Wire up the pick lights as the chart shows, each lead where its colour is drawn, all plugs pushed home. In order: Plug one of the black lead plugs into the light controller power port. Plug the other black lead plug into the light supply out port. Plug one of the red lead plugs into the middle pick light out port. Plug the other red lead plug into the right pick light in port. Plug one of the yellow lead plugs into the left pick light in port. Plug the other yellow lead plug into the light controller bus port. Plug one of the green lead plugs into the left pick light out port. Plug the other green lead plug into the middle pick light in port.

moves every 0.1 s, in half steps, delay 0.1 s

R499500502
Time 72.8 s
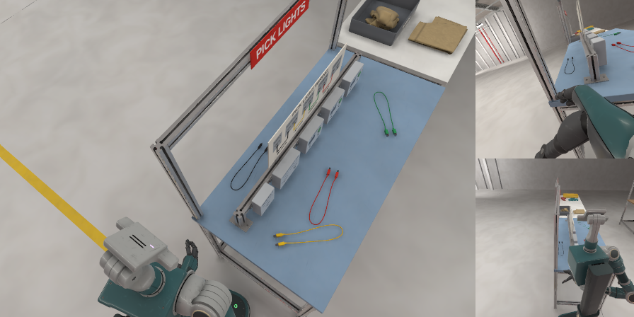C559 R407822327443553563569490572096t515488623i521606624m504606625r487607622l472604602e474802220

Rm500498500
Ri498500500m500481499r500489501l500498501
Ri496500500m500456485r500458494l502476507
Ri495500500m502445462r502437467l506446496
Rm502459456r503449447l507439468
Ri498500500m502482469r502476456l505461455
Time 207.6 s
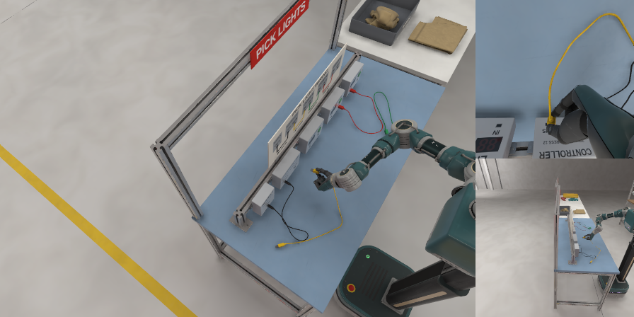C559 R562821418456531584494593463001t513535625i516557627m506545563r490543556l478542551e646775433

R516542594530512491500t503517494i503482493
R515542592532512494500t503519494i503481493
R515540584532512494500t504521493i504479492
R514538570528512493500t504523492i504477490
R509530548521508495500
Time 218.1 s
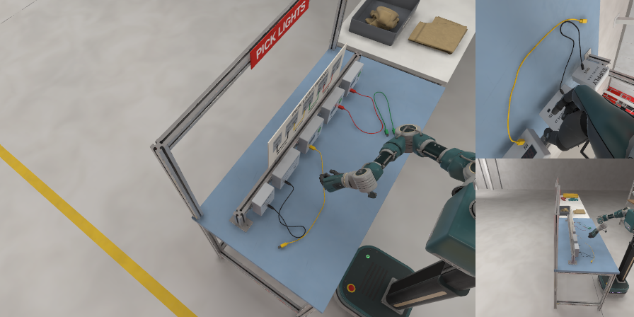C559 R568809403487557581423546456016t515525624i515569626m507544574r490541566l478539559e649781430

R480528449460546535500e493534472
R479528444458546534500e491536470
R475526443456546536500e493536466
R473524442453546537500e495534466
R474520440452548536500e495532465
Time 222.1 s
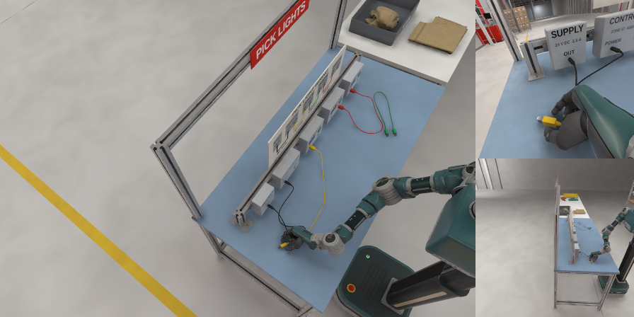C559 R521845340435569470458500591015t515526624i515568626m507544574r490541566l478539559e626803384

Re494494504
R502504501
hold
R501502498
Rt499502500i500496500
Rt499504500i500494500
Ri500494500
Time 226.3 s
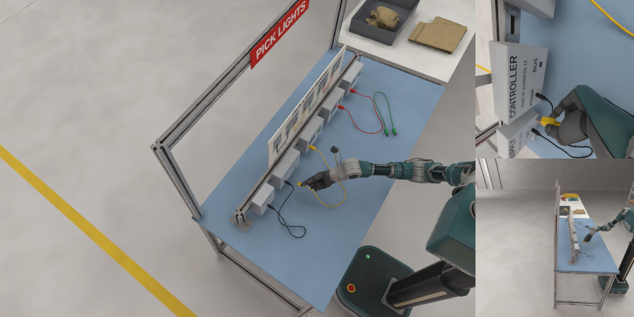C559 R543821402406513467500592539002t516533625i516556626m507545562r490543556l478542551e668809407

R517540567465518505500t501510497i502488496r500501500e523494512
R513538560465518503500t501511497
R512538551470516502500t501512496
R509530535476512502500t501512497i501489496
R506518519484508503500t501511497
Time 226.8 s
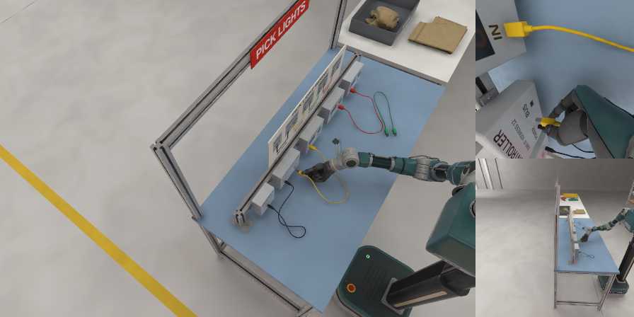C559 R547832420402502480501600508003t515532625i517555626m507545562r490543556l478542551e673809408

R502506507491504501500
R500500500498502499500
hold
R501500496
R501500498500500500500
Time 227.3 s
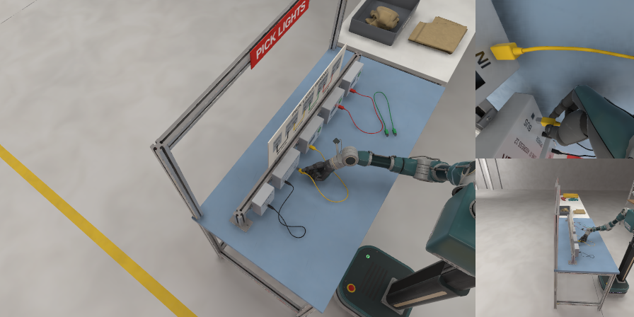C559 R548834423401500484500600500003t515532625i516555626m507545562r490543556l478542551e674809408

R498500499497500497500
R495502502494500494500
R494504504494500494500
R494502504496502494500
R495500502
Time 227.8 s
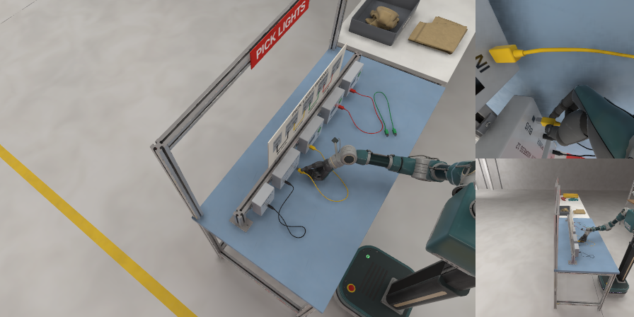C559 R547835425401503484504600496003t515532625i516555626m507545562r490543556l478542551e671808409

R493498502
R493498502498500499500
R493496502499500497500
R493496502498500495500
R492496504498500495500
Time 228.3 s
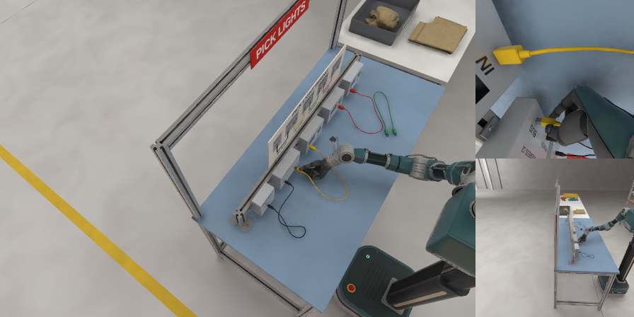C559 R545835426401505485506600495002t515532625i516555626m507545562r490543556l478542551e669808409

R492496504497500497500t502512497i502488496
R490496503497500497500t503514496i503486495
R490496503499500497500t503516495i503484494
R493496502t504517494i503482492
Rt505519494i503480492
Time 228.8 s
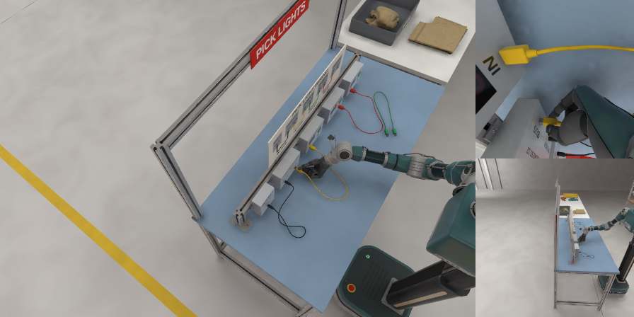C559 R543835427402508484509599492002t513533624i517555626m507545562r490543556l478542551e666807410

R501496498500500500500t505521493i504478491
Rt504515495i503484494
Rt504513496i502486495
R501500498499494502500t504516495i503483493
R500502500500490506500
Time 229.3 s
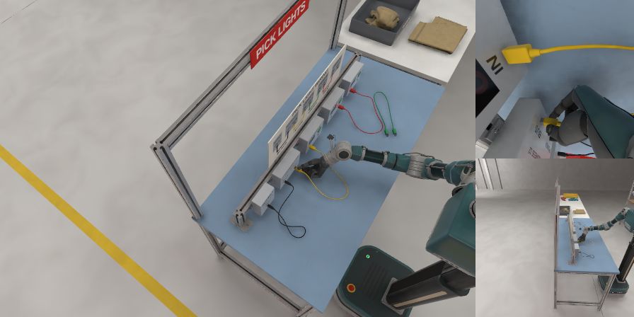C559 R543835427402508484510599492002t513533624i516555626m507545562r490543556l478542551e666807410

R497500503497494501500
R494496504497498497500
R490492505496500494500t505518494i503482493
R487492506496500494500t506521492i504478491
R485490506496500494500t507524491i505475489
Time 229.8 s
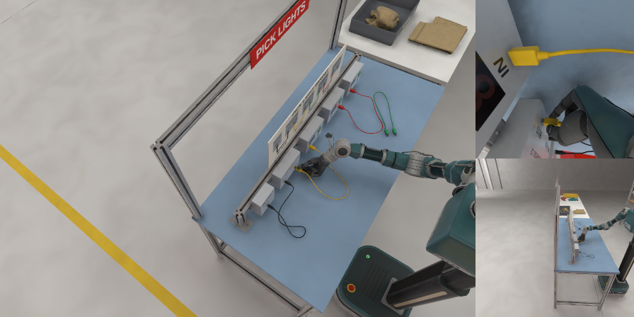C559 R543835428403508479510599490001t512533624i516555626m507545562r490543556l478542551e664805412

R483490507496500494500t508526490i506471486
R480488508496502494500t509528488i507467483
R480488510496502494500t510530487i508464481
Ri507465481
Rt507530487
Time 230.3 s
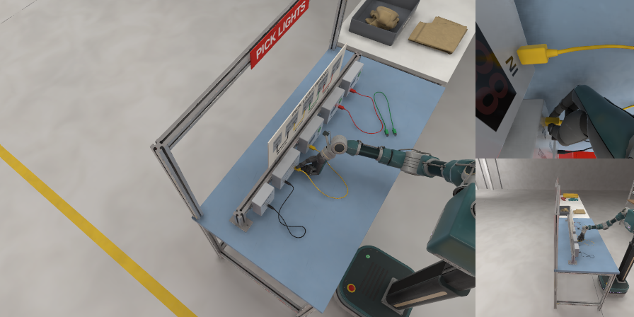C559 R541834429403514478517597485000t511536623i516557627m507545562r490543556l478542551e660803414

hold
hold
R488490504
R491492501503502503500
R496496499506502508500
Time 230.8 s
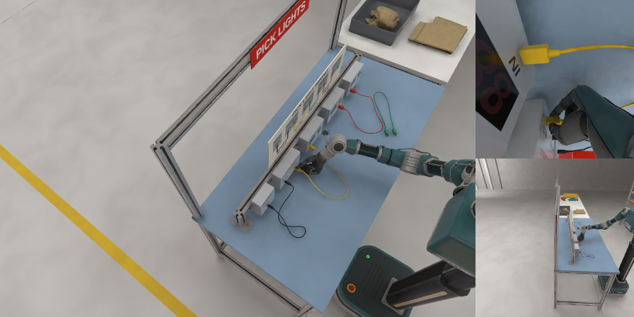C559 R541834429403514478518597485000t510538623i516558627m507545562r490543556l478542551e659803414

R499500496509500511500
R503502492509500511500
R505502493506500508500t504515495i503481493
R503500492t499501499i500501500
Rt499500499i500502500e505498504
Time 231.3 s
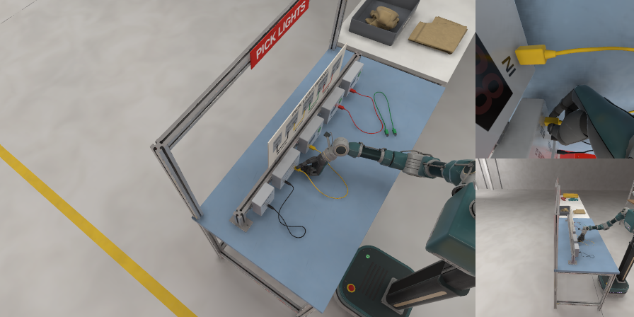C559 R542835429403508479511599490001t512535624i516557627m507545562r490543556l478542551e663805412

Rt499500499i500502500
Rt499500500i500502500
Rt499499500i499503500
Rt501492500i498509499m500499504r500498504l500499503
Rt503488500i499509498r500499503
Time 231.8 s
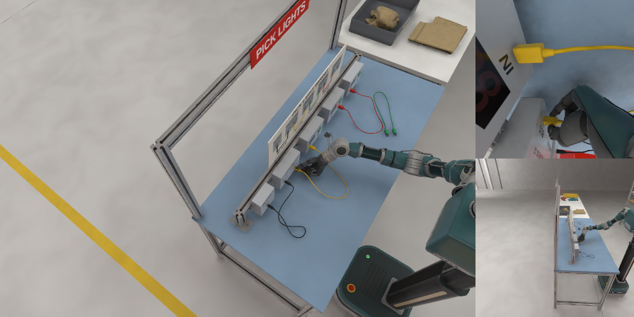C559 R542834428403508479510599490006t511532624i515563627m507544563r490543556l478542551e664805413

Rt503491501m500499508r500498507l501498506
Rt503498501i500502500r500500504l500499503
Rr500500504l500500503
Ri500499500m500500502r500500502l500500502
R511498498m499500502r500500502
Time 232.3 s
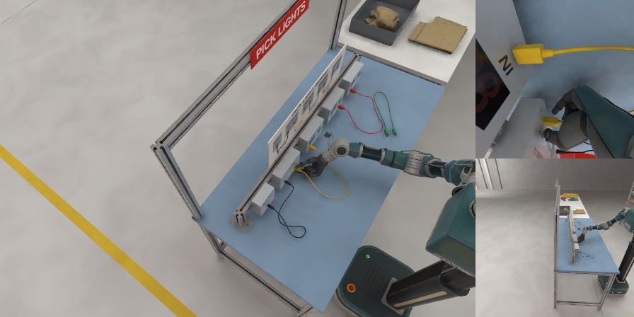C559 R542835428403508479510599490016t515525625i515569626m507543571r490541563l478540557e664805413

R528498499
R546498497m500500502r500500501l501500501
R555496494m500500502r500499501
R560482487
R558458478r500499501l500499501
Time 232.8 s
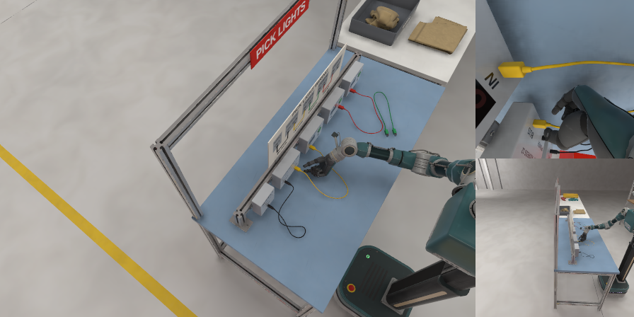C559 R554833427403508479511599490015t515525625i515569625m506543574r490541565l479540559e676805413

R552440473502500501500
R540430476
R524438479505494504500
R507456481512486508500
R498478482517480512500e508488513
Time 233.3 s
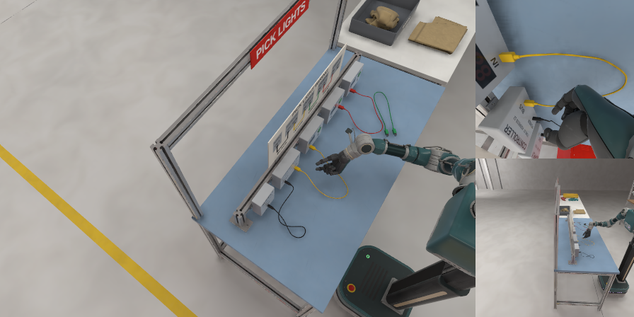C559 R563818422403507475508600495015t515525625i515569625m506543574r490540566l478539560e686802416

R494492481522476516500
R496502482524474517500
R496506480524474515500
R495506479524474515500
R495506479524474517500
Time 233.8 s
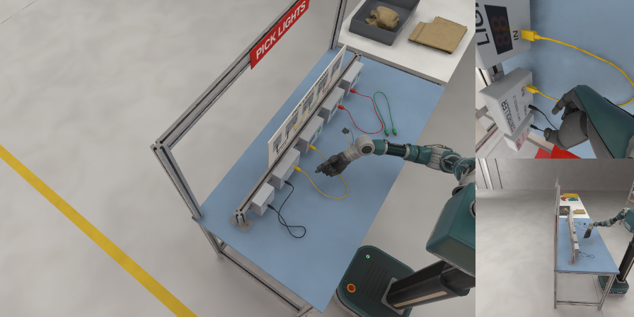C559 R562818416411501454493598516015t515525625i515569625m506543574r490540566l478539560e687801417

R494506481524474517500
R494506481524476515500
R492504480523476514500
R492504480523474514500
R492504480524474515500
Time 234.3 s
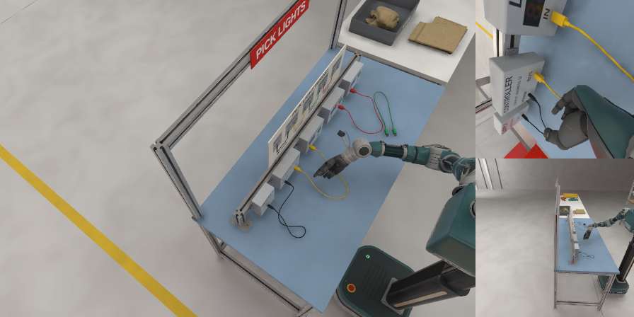C559 R560819411422501437475592532015t515525625i515569625m506543574r490540566l478539560e686801417

R489504482524474517500
R489502482524474517500
R489502482524476515500
R489504482524476515500
R489504482524474517500
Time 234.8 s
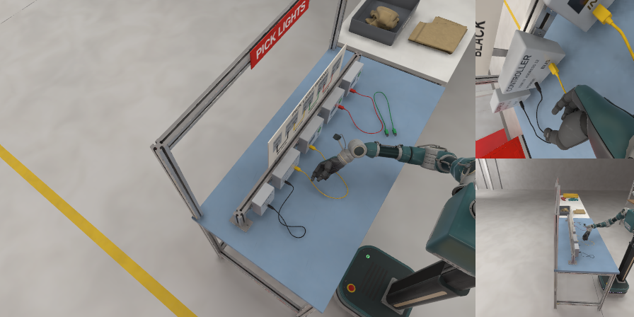C559 R558821406439507421454578542015t515525625i515569625m506543574r490540566l478539560e681802417

R488502481524474517500
R489502482524474515500
R489502482524474515500
R490502480523476514500
R488502479523476514500
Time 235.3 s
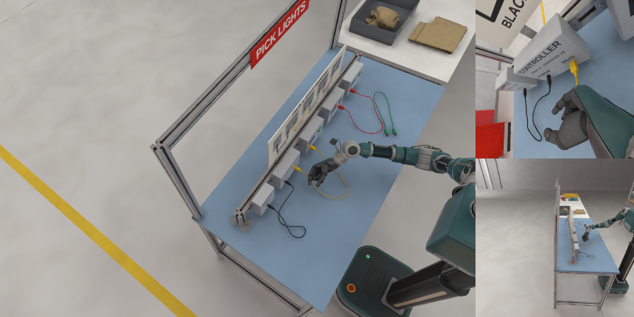C559 R555823401459519411431558544015t515525625i515569625m506543574r490540566l478539560e674802417

R488502481524474515500
R487504483524474517500
R485502482524476517500
R485502482524476515500
R485500482524474515500
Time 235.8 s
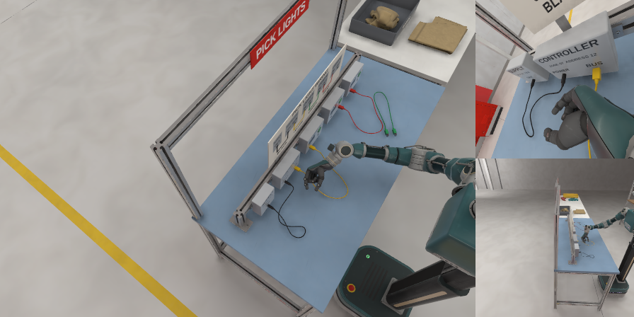C559 R553824397475533409416540537015t515525625i515569625m506543574r490540566l478539560e668802417

R485502482524474515500
R485502482524476517500
R485502482524476517500
R486502480524474515500
R486500480524474515500
